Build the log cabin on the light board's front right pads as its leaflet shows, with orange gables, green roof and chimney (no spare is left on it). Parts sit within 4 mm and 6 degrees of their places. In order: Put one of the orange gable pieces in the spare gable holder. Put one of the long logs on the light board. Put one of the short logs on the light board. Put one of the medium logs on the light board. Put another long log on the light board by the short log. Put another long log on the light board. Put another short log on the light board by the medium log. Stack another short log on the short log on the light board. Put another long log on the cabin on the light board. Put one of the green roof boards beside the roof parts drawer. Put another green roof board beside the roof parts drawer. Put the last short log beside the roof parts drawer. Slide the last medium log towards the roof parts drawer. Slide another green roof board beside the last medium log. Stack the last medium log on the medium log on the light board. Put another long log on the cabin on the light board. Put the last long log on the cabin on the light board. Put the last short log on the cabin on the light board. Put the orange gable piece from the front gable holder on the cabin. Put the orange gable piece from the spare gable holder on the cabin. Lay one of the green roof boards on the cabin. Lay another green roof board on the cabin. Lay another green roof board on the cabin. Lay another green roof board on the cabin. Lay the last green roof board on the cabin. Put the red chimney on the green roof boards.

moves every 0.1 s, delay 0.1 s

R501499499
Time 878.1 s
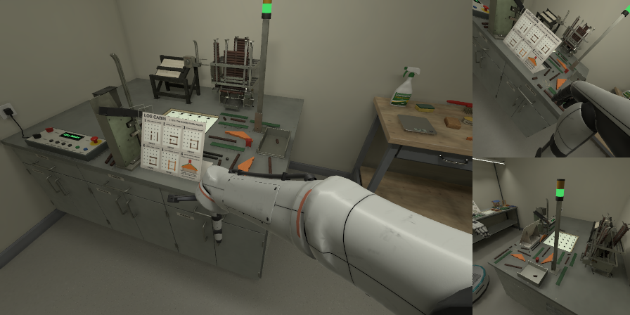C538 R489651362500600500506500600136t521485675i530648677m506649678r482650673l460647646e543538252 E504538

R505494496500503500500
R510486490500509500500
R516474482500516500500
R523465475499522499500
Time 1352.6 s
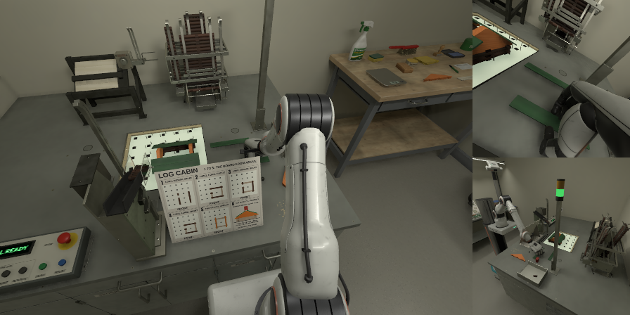C547 R516713433487599497480500598017t524539655i524593657m509562605r486557594l469556584e535572336 E488547

Rt500503498i501494497m500499495r500500496l501501496
Rr500500496
Rt501506499i501495499m500500495r500500496l501501496
Rm500500495r500500496l501501497
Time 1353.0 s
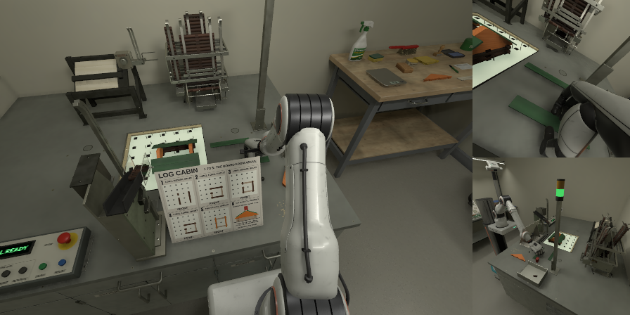C547 R516713433487599497480500598015t524539654i525591655m509561601r486557590l470557581e535572336 E488547

R500494499r500501496l501501497
R500485499i501495499m500500496r500501496l500501497
R500475499t501506498m500500496r500501496l500501497
R498469499500499500500i500495499m500500496r500501496l500501497
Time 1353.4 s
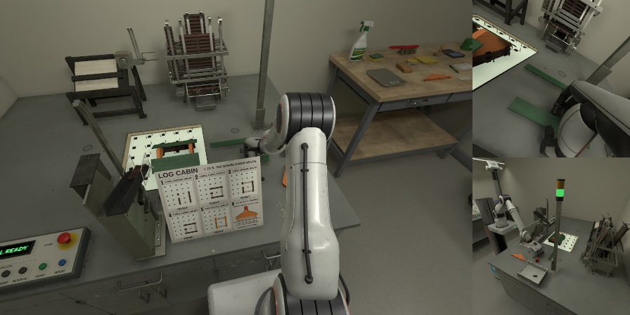C547 R516710433487599497480500598014t524540655i525590656m509562596r486558585l470558577e535570335 E488547

R489468501499498501500t501507498m500501496r500501496l500501497
R472474503497496504500
R456480506495495505500m500502498r499502498l500500498
R446482508493494505500
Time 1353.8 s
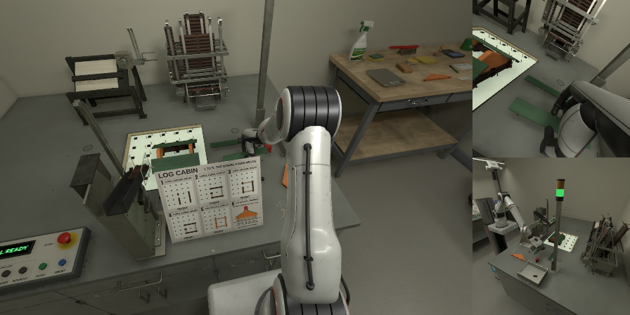C547 R510698434484599496477501597014t524541655i525590656m509563591r486559581l469559573e533564330 E488547

R440479510492494505500
R437476511491495503500
R436476510491496501500
R434477509491498500500
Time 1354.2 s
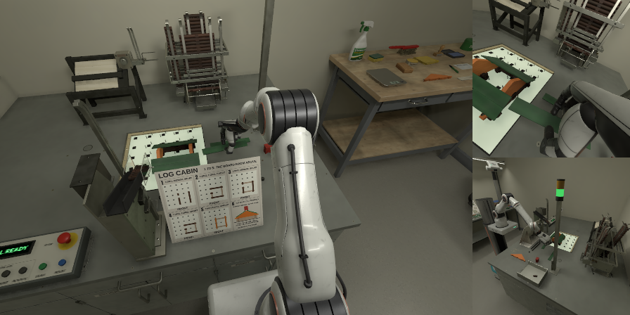C547 R481688438479596480468512594015t524541655i525590656m509564590r486560580l469559572e521571334 E488547

R435481507491499497500
R437487505493501495500
R439492503495502494500
R444495500497503494500
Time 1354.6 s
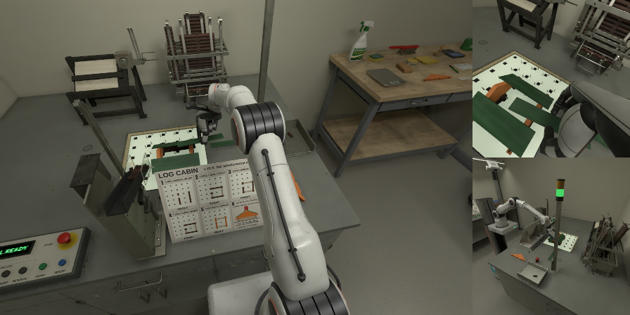C547 R456681440484593469468525591015t524541655i525590656m509564590r486560580l469559572e510580337 E488547

R449497498498504494500
R456499497500504494500
R464502496501503496500
R476502496501502498500
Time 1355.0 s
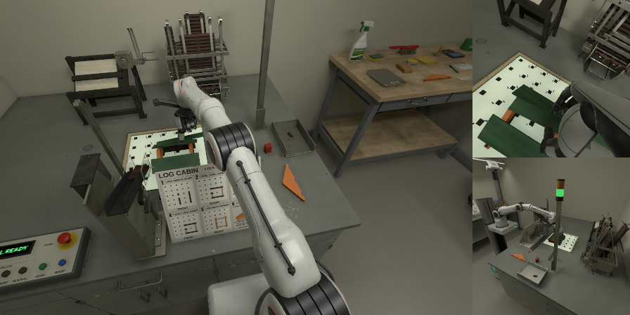C547 R433680439491593465477532592015t524541655i525590656m509564590r486560580l469559572e497596340 E488547

R491500498500501499500
hold
hold
R501499499
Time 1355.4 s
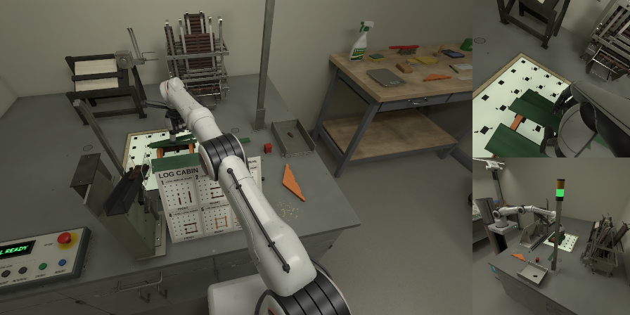C547 R427681439493594466479532592015t524541655i525590656m509564590r486560580l469559572e492603340 E488547

hold
hold
hold
hold
R502498498
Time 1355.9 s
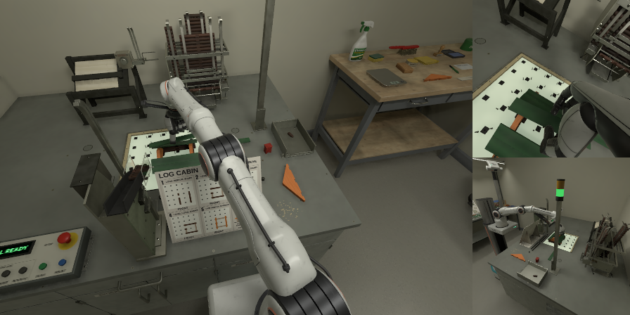C547 R427681439493594466479532592015t524541655i525590656m509564590r486560580l469559572e492604340 E488547

R503498498
hold
hold
hold
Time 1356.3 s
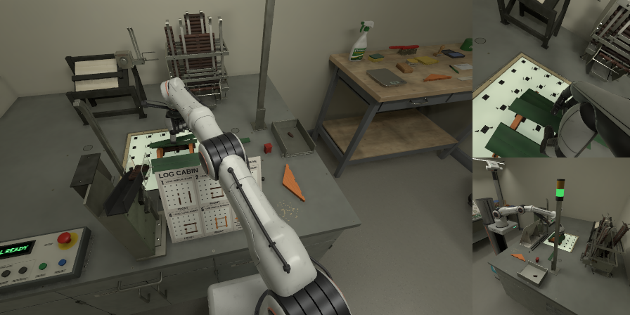C547 R427681439493594466479532592015t524541655i525590656m509564590r486560580l469559572e493602340 E488547

R501501499496503504500t501507496m500500499r500501499
R501504500493506507500
R502508500495505505500
R501508499
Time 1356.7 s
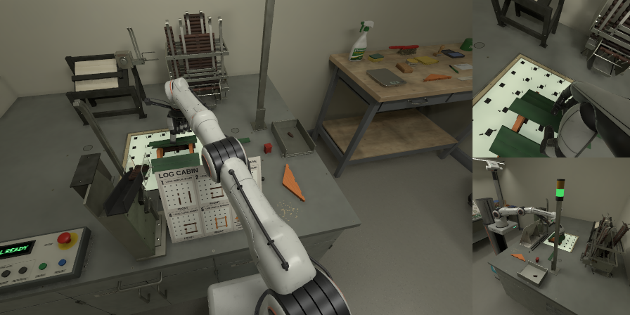C547 R427682439485591461482537591015t524541655i525590656m509564589r486561579l469559572e494608341 E488547

R501509498
R502511498
R502511499
R501507499
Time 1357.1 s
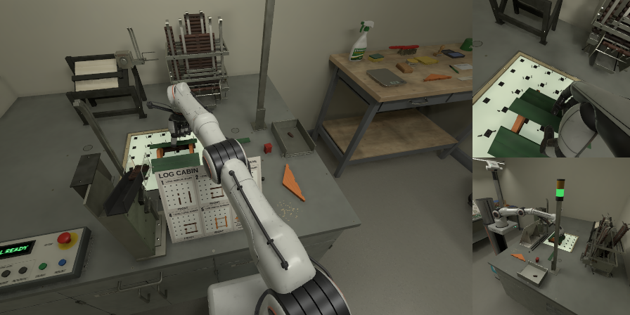C547 R427687438484590460482537591015t524541654i525590656m509564589r486561579l469559572e494609342 E488547

R501503499
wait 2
Rt501505498i500497499
Rt500502499i500499500
Rt500499500i500501500
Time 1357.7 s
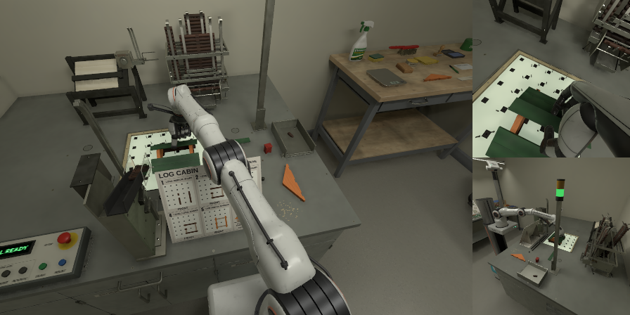C547 R427689439484590460483537591015t524541654i525590656m509564589r486561579l469559572e494611342 E488547

Rt500498500i500501500
Rt500498500i500502500
Rt500497500i500503500
Rt499495500i499506500m500499504r500499502l500499502
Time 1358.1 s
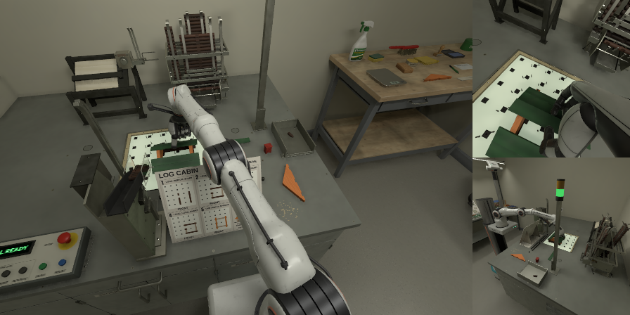C547 R427689439484590460483537591018t524539654i525592656m509564589r486561579l469559572e494610342 E488547

Rt499495500i499507500m500498509r501495505l501497507
Rm500498512r500497509l501498505
Rt500499500m500499510r500499505l502497505
Rm500500507r500500504l501499506
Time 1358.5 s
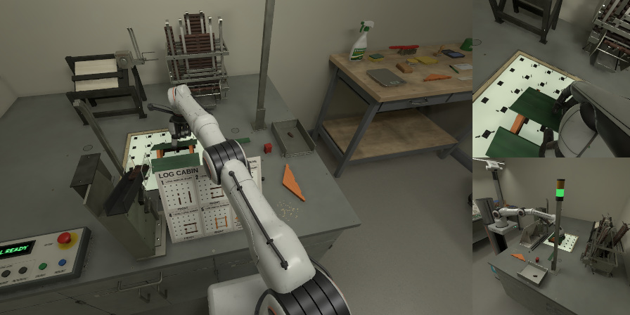C547 R427689439484590460483537591025t523534654i524599657m509561599r486557586l469557577e494610342 E488547

Rm500501504r500500503
hold
Rm500500502r500500503l500500502
Rr500500503l500500502
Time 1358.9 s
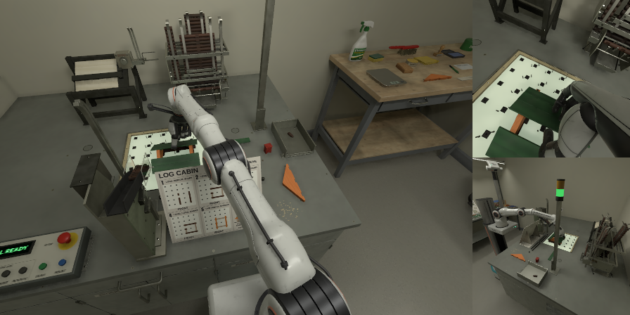C547 R427689439484590460483537591026t523534654i523599657m509562604r486557590l470555583e494611342 E488547

Rr500500503
Rr500500503
R502493498
R502488498
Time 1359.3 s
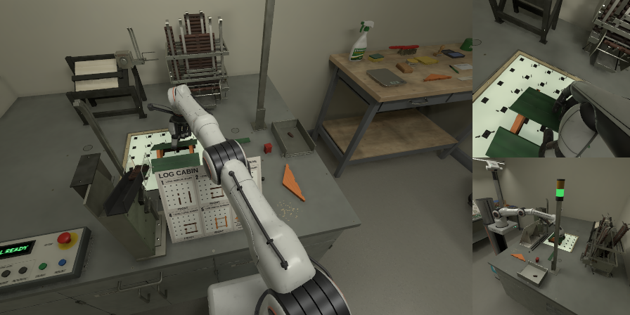C547 R427689439484590460483537591025t523534654i523599657m509562606r486557593l469555585e494611342 E488547

R501490499
hold
hold
R502499498
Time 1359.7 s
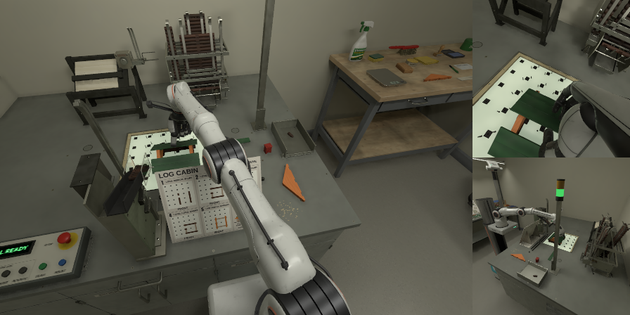C547 R427686439484590460483537591025t523534654i523599657m509562606r486557594l470555585e494609342 E488547

hold
hold
R502491499
R503484500
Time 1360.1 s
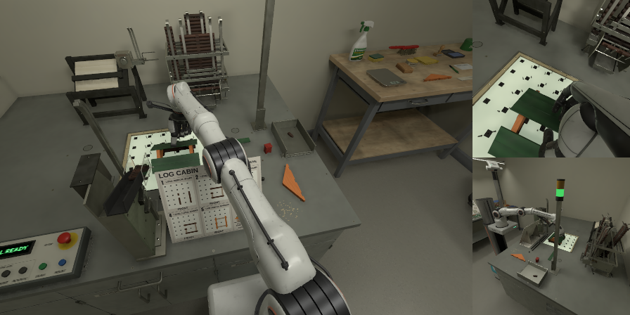C547 R427686439484590460483537591025t523534654i523599657m509562606r486557594l470555585e494609342 E488547

R511485505502500499500
R521494510504499497500
R534501517506499497500
R544506522507499496500
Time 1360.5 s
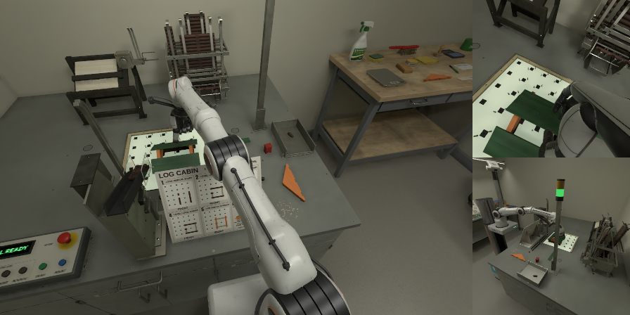C547 R431681442486592463483535592025t523534654i524599657m509562606r486557594l470555585e496606342 E488547

R552508526509499496500
R553510526510499496500
R554516523510499495500
R553522521510498494500
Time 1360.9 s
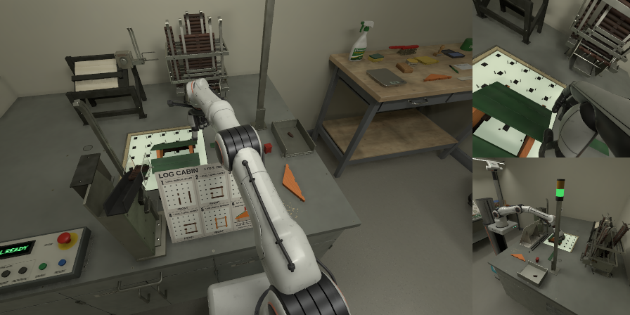C547 R455686455493597476483523596025t523534654i524599657m509562606r486557594l470555585e506596343 E488547

R553526519511498494500
R553526517512499495500
R549525515511499496500
R545523513510498496500
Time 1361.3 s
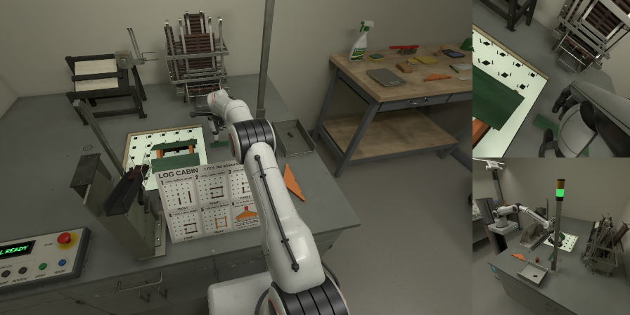C547 R476697463501599489482511598025t523534654i524599657m509562606r486557594l470555585e512594344 E488547

R535519510509499496500
R524512506507500497500
R511505503
R504501500
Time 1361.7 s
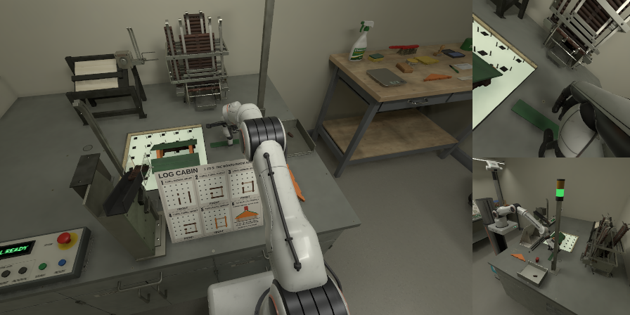C547 R492705468506600501481500598025t523534654i523599657m509562606r486557594l470555585e517594346 E488547

hold
hold
hold
hold
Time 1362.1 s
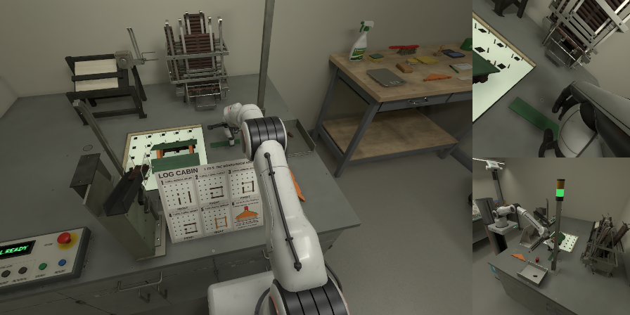C547 R492705469507600502480500598025t523534654i524599657m509562606r486557594l470555585e517594346 E488547

R500499500
R499499500
hold
R500499499
hold
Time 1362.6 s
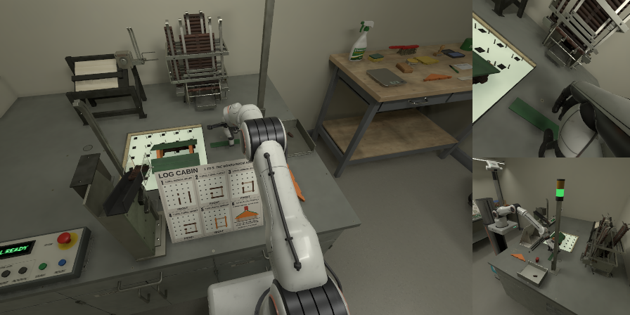C547 R492706469507600502481500598025t523534654i524599657m509562606r486557594l470555585e517594346 E488547

hold
R501505499500499500500
R501512498500498500500
R501515498
R501512499
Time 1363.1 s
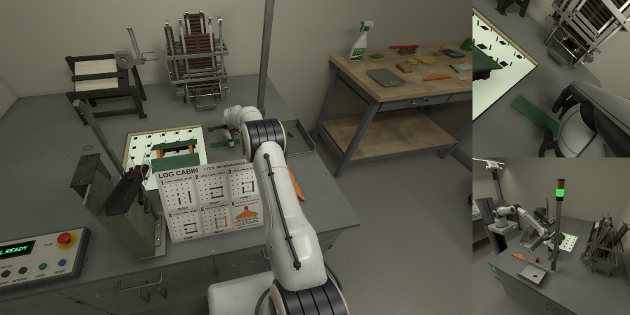C547 R492709469507600501479500598025t523534654i524599657m509562606r486557594l470555585e517596346 E488547

R501508499
R501505499
hold
hold
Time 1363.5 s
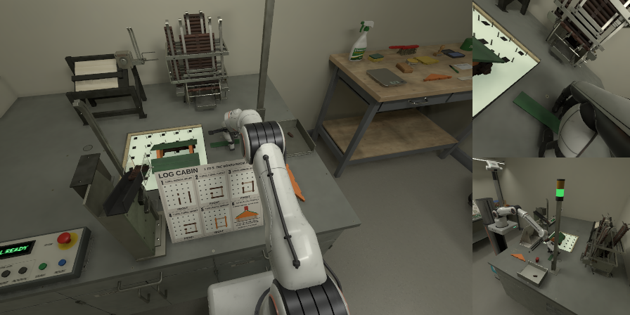C547 R492713469507600502479500598025t523534654i524599656m509562606r486557594l470555585e517598347 E488547

hold
Rt501506500i501495500
hold
hold
Ri500495500
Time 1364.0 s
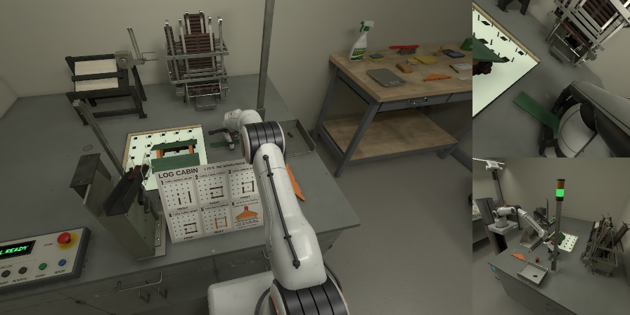C547 R492713468507600502479500598018t524539654i524595656m509562606r486557594l470555585e517598347 E488547

Rt500501500i500495500
Rt500498500i499500500
Rt499500499i500500499m500500499r499500499l501500499
Rt500502499i501498499m500500496r499500496l501501497
Rt500506498i501493498m500499495r500500496l501501496
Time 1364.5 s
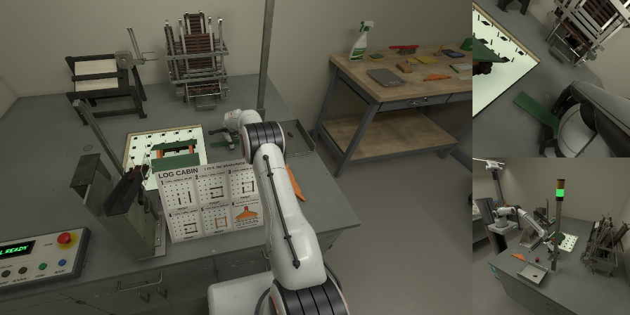C547 R492713468507600502479500598018t524538654i524593656m509562605r486557594l470555585e517598347 E488547

Rm500500495r500500496
Rt501506499m500500495r500500496l501501496
Rm500500495r500500496
R500494500i501495499m500500496r500501496l501501497
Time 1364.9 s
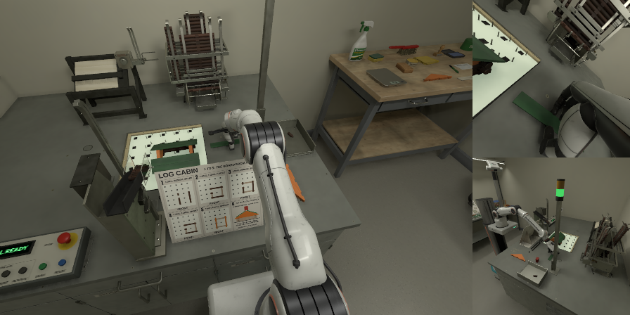C547 R492713468507600502479500598015t524540654i525591656m509562598r486557588l470557579e517598347 E488547

R500487500m500500496r500501496l500501497
R500477499500501501500t501506498i501495498m500500496r500501496l500501497
R500468499500503502500t501507498i501495499m500500496r500501496l500501497
R499466500498509505500m500501496r500501496l500501497
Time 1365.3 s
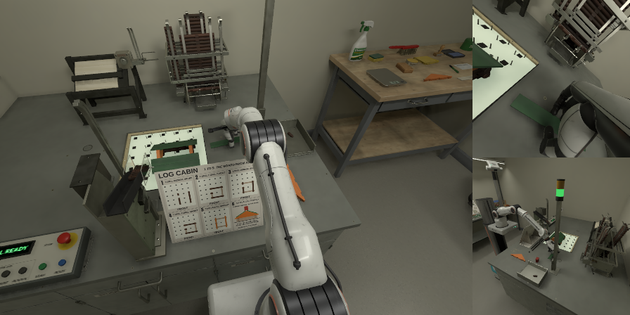C548 R492708468506600502479500598014t524540655i525589656m509561594r486558584l470558576e517595346 E488547

R497473501495517510500
R496479501493523513500m500502498r499502498l500501498
R495478501493527514500
R494475500493529514500
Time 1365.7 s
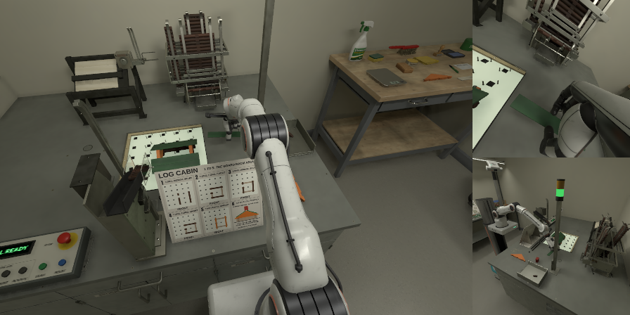C547 R490695469489599495508506600015t524540655i525589656m509563589r486559580l469560573e517590344 E488547

R493474499493529514500
R493475499493529513500
R493476499493529513500
R493476498493529513500
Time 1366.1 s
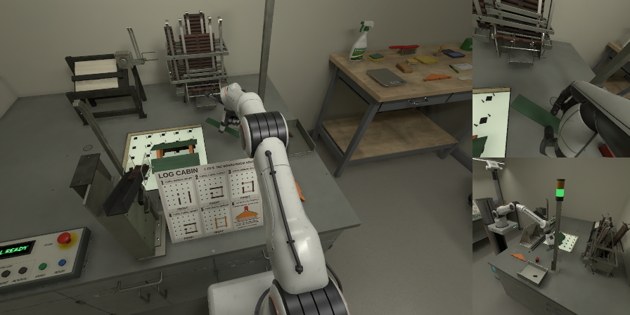C547 R486686469467594495543520588015t524540655i525589656m509564589r486560580l469560572e517588343 E488547

R492476497493530513500
R492476497493530513500
R492476497493529513500
R492477496493528513500
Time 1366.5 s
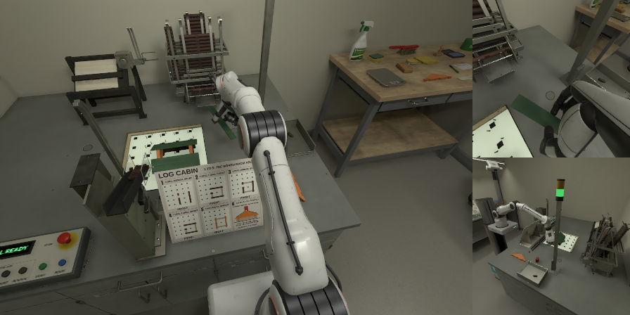C547 R482675469448585506571539558015t524540655i525589656m509564589r486560580l469560572e515587343 E488547

R491478496493527512500
R492481496494523510500
R494486496495517508500
R497491497497510505500
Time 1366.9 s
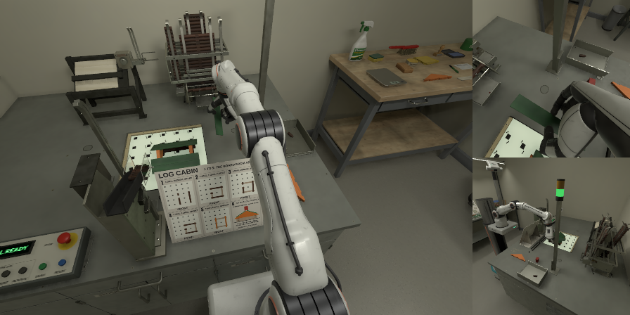C547 R478665469439576522579557522015t524540655i525589656m509564589r486560580l469560572e514586342 E488547

hold
hold
hold
B500501500
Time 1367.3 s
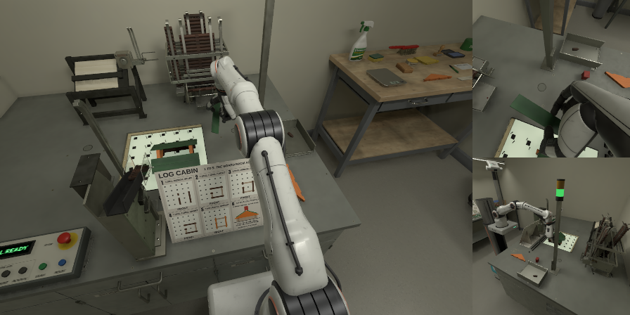C547 R477663468438574526578561513015t524540655i525589656m509564589r486560580l469560572e514587342 E488547

B500507500
B500519500
R498499499500500500500 B500533499
R497499498 B500545499
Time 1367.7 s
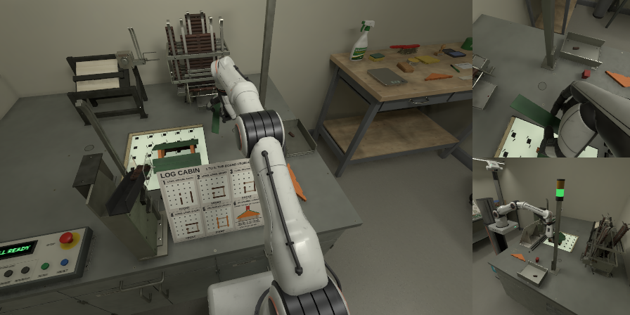C548 R476663468438574526578561514015t524540655i525589656m509564589r486560580l469560572e513587342 E488547

B500554500
Rt501508496i500496499r500501499 B500559500
B500560499
B500560499
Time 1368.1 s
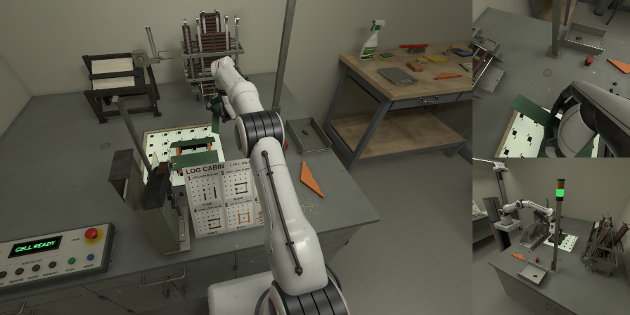C547 R476663468438574526578561514015t524540655i525589656m509564589r486560580l469560572e514587342 E488547

B500555499
B500548500
B500538500
B500525500
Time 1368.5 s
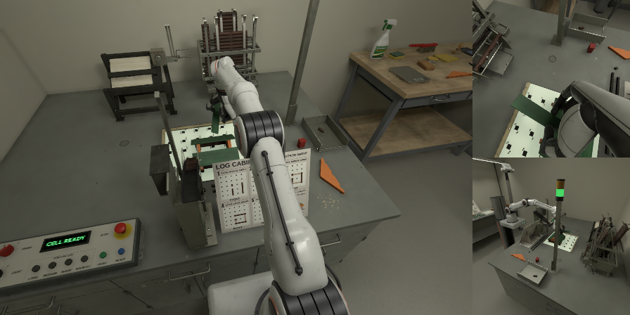C547 R477663468438574526578561513015t524541655i525590657m509564589r486561579l469560572e515587342 E488547

B500512500
hold
hold
hold
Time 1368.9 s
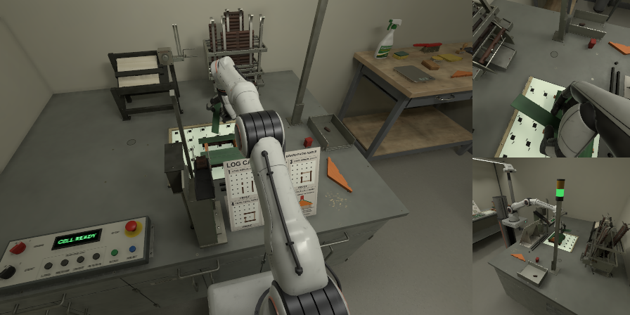C547 R477663469438574526578561513015t524541655i525590657m509564589r486561579l469560572e515587342 E488547

hold
hold
hold
R502502493497507500500
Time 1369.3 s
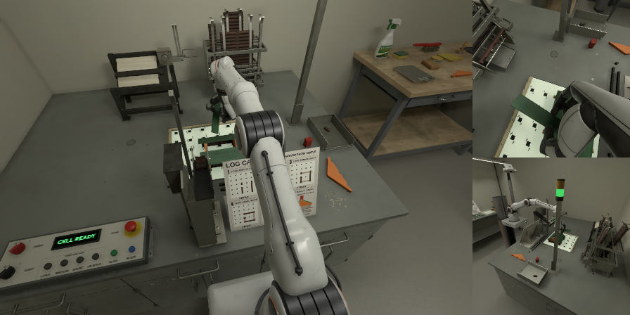C547 R477663468438574526578561513015t524541655i525590657m509564589r486561579l469560572e514587342 E488547

R503506487494516501500
R504510480491524501500
R506513475488530501500
R506514472487534501500
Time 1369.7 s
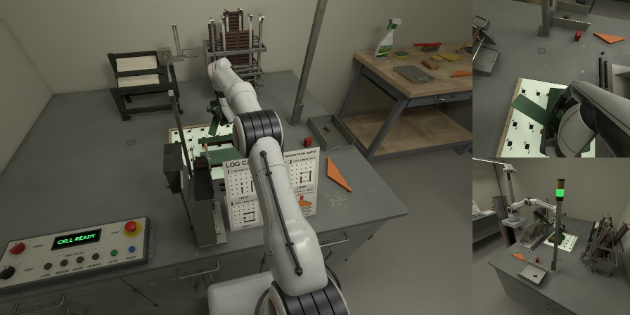C547 R478667463445576534577562485015t524541655i525590657m509564589r486561579l469560572e512586341 E488547

R506515472487535501500
R506515471487534500500
R506515471486534500500
R506515472487534500500
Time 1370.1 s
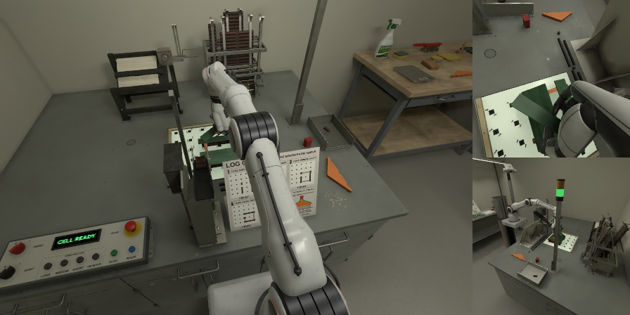C547 R482674452464583544555556439015t524541655i525590657m509564589r486561579l469560572e510589342 E488547

R506514474488532500500
R505511479490525501500
R504508486493518501500
R503504492496509500500
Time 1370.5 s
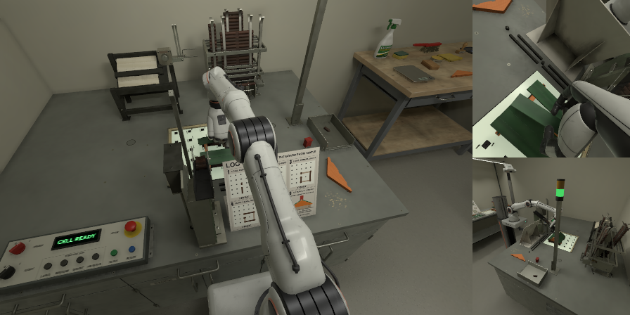C547 R484679443481589542525546415015t524541655i525590657m509564589r486561579l469560572e510593344 E488547

R501501496498502500500
hold
R501499499
hold
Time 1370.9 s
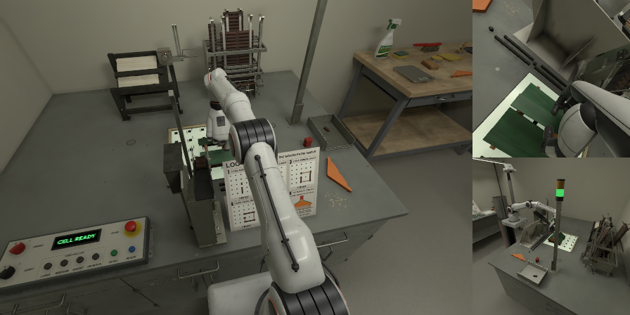C547 R484681441485590540518543411015t524541655i525590657m509564589r486561579l469560572e511594344 E488547

hold
R500500499503502499500
R499502498506503497500
R499502497507503497500
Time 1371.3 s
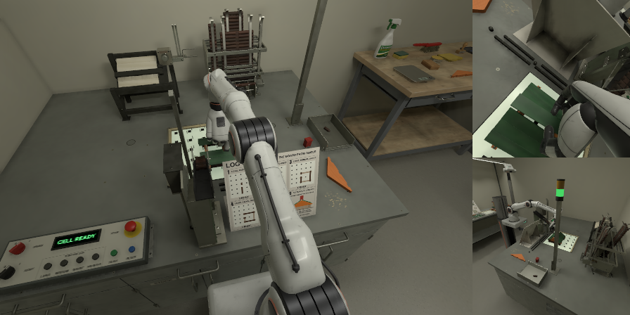C547 R484681441487589543517545412015t524541655i525590657m509564589r486561579l469560572e510593344 E488547

R500501497506503497500
R500503498
R500506498501501500500
R501509499
